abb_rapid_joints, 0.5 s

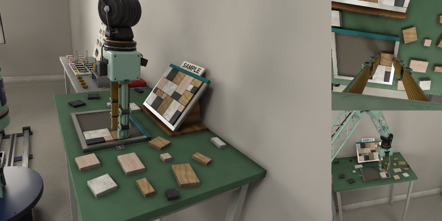R joints 54 47 98 0 35 -54, 510 -655 48, 0 0 -100, 0 -100 0, 55. Torso joints 164. Base. Camera 309 -1283 384, 46 80 -38, 88 -47 8
MoveAbsJ [53.8,46.8,98.0,0.3,35.1,-53.8], vmax, fine, tool0;
g_MoveTo 55.3;
Set_torso [164.0];
Set_base [0.0,0.0,0.0];

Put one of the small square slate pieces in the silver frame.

MoveAbsJ [56.4,50.6,85.7,0.2,43.9,-53.4], vmax, fine, tool0;
g_MoveTo 34.4;
Set_base [0.0,0.1,0.0];
